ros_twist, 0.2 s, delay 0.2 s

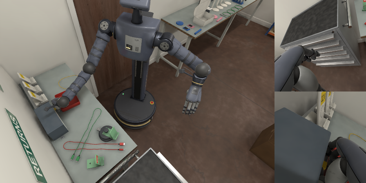R 624 -436 41, 17 -18 -97, -48 -87 8, 5, tips 15 32 107, 18 60 109, 6 45 63, -10 43 56, -22 42 51. L 431 458 322, 0 0 -100, -100 0 0, 96, tips 15 12 123, 21 -106 124, 4 -106 125, -13 -107 122, -28 -104 102. Base. Camera 1020 323 1107, -58 -17 -79, -33 94 4

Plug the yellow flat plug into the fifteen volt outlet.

right_twist: {linear: {x: -0.008, y: 0.005, z: -0.005}, angular: {x: 0.06, y: -0.05, z: 0.08}}
right_gripper: {position: 0.000}
right_thumb: {thumb_x: 0.000, thumb_y: 0.000, thumb_z: 0.000}
right_index: {index_x: 0.000, index_y: 0.000, index_z: 0.000}
right_middle: {middle_x: 0.000, middle_y: 0.000, middle_z: 0.000}
right_ring: {ring_x: 0.000, ring_y: 0.000, ring_z: 0.000}
right_little: {little_x: 0.000, little_y: 0.000, little_z: 0.000}
left_twist: {linear: {x: 0.000, y: 0.000, z: 0.000}, angular: {x: 0.00, y: 0.00, z: 0.00}}
left_gripper: {position: 0.096}
left_thumb: {thumb_x: 0.000, thumb_y: 0.000, thumb_z: 0.000}
left_index: {index_x: 0.000, index_y: 0.000, index_z: 0.000}
left_middle: {middle_x: 0.000, middle_y: 0.000, middle_z: 0.000}
left_ring: {ring_x: 0.000, ring_y: 0.000, ring_z: 0.000}
left_little: {little_x: 0.000, little_y: 0.000, little_z: 0.000}
cmd_vel: {linear: {x: 0.000, y: 0.000}, angular: {z: 0.00}}
